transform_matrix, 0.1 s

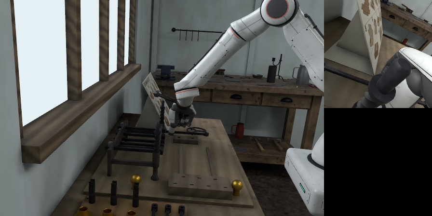R 616 -346 36, 19 -8 -98, -4 -100 8, 0, tips 24 54 154, 26 78 157, 9 64 89, -14 61 79, -31 59 72. Base. Camera 476 891 481, 15 -96 -26, -98 -17 5
matrix: 0.981 -0.038 0.189 0.616 -0.022 -0.996 -0.083 -0.346 0.192 0.077 -0.978 0.036; gripper: 0.000; thumb: 0.024 0.054 0.154; index: 0.026 0.078 0.157; middle: 0.009 0.064 0.089; ring: -0.014 0.061 0.079; little: -0.031 0.059 0.072
base: 0.000 0.000 0.000

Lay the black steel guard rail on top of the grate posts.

matrix: 0.982 -0.011 0.190 0.617 0.004 -0.997 -0.078 -0.346 0.191 0.077 -0.979 0.081; thumb: 0.028 0.075 0.142; index: 0.031 0.058 0.144
